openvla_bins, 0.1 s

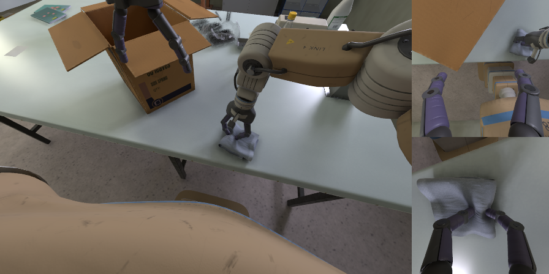R 100 -10 547, -8 60 80, -83 -48 28, 20, tips 0 -19 146, 0 18 146. L -112 -163 317, 0 50 87, 97 21 -12, 126, tips 0 75 146, 0 -74 147. Head 14 60. Camera 1256, 0 -50 -87

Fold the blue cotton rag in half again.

124 129 127 126 131 141 39 128 128 128 128 128 128 128 128 128 128 128 128 255 128 128 128 128 128 128 128 128
